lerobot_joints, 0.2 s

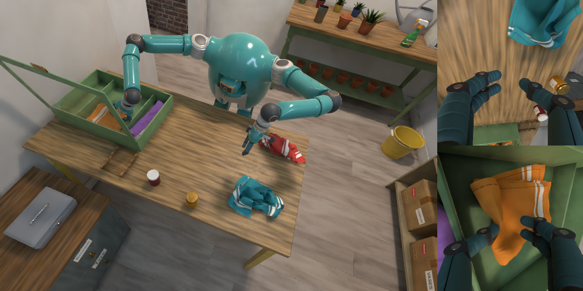R joints 101 81 -90 93 70 -92 126, 526 -496 81, 0 -56 -83, 0 -83 56, 31, tips 0 -25 146, 12 23 147, -12 23 147. L joints 112 76 -74 103 -77 80 54, 529 201 195, 15 -17 -97, 99 2 14, 26, tips 0 22 145, 12 -21 147, -12 -21 147. Torso joints 417. Base. Camera 1133 219 1021, -57 -14 -81, -36 93 9
{"right_j1.pos": 100.7, "right_j2.pos": 81.3, "right_j3.pos": -89.7, "right_j4.pos": 92.8, "right_j5.pos": 70.0, "right_j6.pos": -92.0, "right_j7.pos": 126.3, "right_grip.pos": 24, "right_thumb_x.pos": 0.0, "right_thumb_y.pos": -24.7, "right_thumb_z.pos": 145.7, "right_index_x.pos": 11.5, "right_index_y.pos": 23.3, "right_index_z.pos": 146.7, "right_middle_x.pos": -11.5, "right_middle_y.pos": 23.3, "right_middle_z.pos": 147.0, "left_j1.pos": 111.7, "left_j2.pos": 76.1, "left_j3.pos": -73.8, "left_j4.pos": 103.4, "left_j5.pos": -76.7, "left_j6.pos": 80.3, "left_j7.pos": 53.8, "left_grip.pos": 21, "left_thumb_x.pos": 0.0, "left_thumb_y.pos": 22.3, "left_thumb_z.pos": 145.4, "left_index_x.pos": 11.5, "left_index_y.pos": -21.1, "left_index_z.pos": 146.7, "left_middle_x.pos": -11.5, "left_middle_y.pos": -21.3, "left_middle_z.pos": 146.8, "t1.pos": 416.9, "forward.pos": 0.0, "left.pos": 0.0, "turn_left.pos": 0.0}

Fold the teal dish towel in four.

{"right_j1.pos": 101.0, "right_j2.pos": 81.2, "right_j3.pos": -89.5, "right_j4.pos": 93.2, "right_j5.pos": 70.2, "right_j6.pos": -92.5, "right_j7.pos": 126.5, "right_grip.pos": 24, "right_thumb_x.pos": 0.0, "right_thumb_y.pos": -24.4, "right_thumb_z.pos": 145.7, "right_index_x.pos": 11.5, "right_index_y.pos": 23.7, "right_index_z.pos": 146.2, "right_middle_x.pos": -11.5, "right_middle_y.pos": 23.4, "right_middle_z.pos": 147.1, "left_j1.pos": 111.7, "left_j2.pos": 76.1, "left_j3.pos": -73.8, "left_j4.pos": 103.4, "left_j5.pos": -76.7, "left_j6.pos": 80.3, "left_j7.pos": 53.8, "left_grip.pos": 21, "left_thumb_x.pos": 0.0, "left_thumb_y.pos": 22.8, "left_thumb_z.pos": 145.6, "left_index_x.pos": 11.5, "left_index_y.pos": -20.7, "left_index_z.pos": 146.6, "left_middle_x.pos": -11.5, "left_middle_y.pos": -21.6, "left_middle_z.pos": 146.6, "t1.pos": 416.9, "forward.pos": 0.0, "left.pos": 0.1, "turn_left.pos": 0.0}
